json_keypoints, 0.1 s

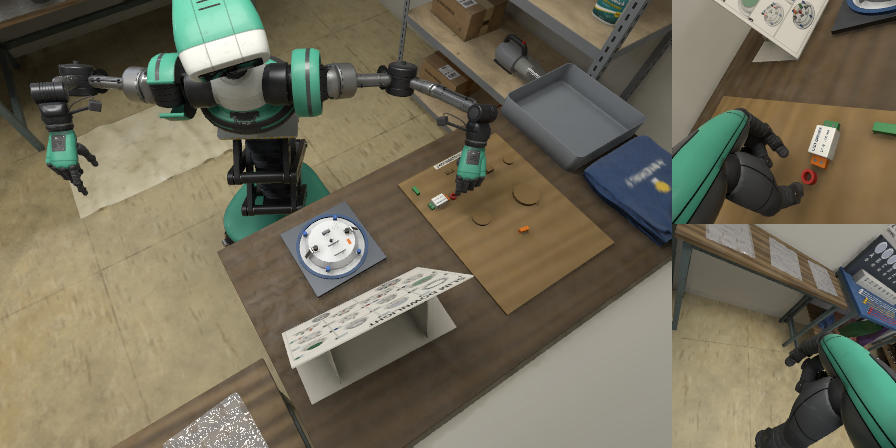R 398 -382 1014, 0 0 -100, 100 1 0, 55, tips 15 -1 125, 15 94 125, 6 43 74, -10 40 66, -22 39 60. L 360 642 871, 1 0 -100, -98 21 -1, 19, tips 15 -23 125, 15 -71 126, 6 -44 74, -10 -40 66, -21 -39 60. Base. Camera 1056 301 1870, -50 -2 -87, 1 100 -3
{"right": {"points": [397.3, -381.9, 1133.5, 360.1, -382.2, 1013.5, 435.0, -381.7, 1013.6], "thumb": [15.0, -1.0, 124.5], "index": [14.8, 94.4, 125.1], "middle": [6.1, 43.4, 74.5], "ring": [-9.7, 40.4, 66.0], "little": [-21.6, 39.2, 60.0]}, "left": {"points": [359.6, 642.7, 991.4, 341.3, 646.2, 871.3, 379.4, 638.1, 871.5], "thumb": [15.2, -23.3, 124.9], "index": [14.8, -70.9, 125.8], "middle": [6.2, -43.7, 74.2], "ring": [-10.4, -40.4, 65.6], "little": [-21.1, -39.1, 59.6]}, "base": [0.0, 0.0, 0.000]}

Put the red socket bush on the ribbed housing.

{"right": {"points": [397.5, -382.1, 1133.4, 360.5, -382.3, 1013.3, 434.9, -381.8, 1013.4], "thumb": [15.1, -0.9, 124.5], "index": [14.6, 94.2, 125.9], "middle": [6.1, 43.4, 74.6], "ring": [-9.7, 40.4, 66.5], "little": [-21.4, 39.2, 60.1]}, "left": {"points": [359.6, 643.2, 972.0, 341.0, 646.9, 852.0, 379.1, 640.7, 852.1], "thumb": [15.4, -23.4, 124.9], "index": [14.6, -70.4, 125.8], "middle": [6.7, -43.1, 73.5], "ring": [-10.4, -40.7, 65.2], "little": [-21.6, -39.1, 59.0]}}
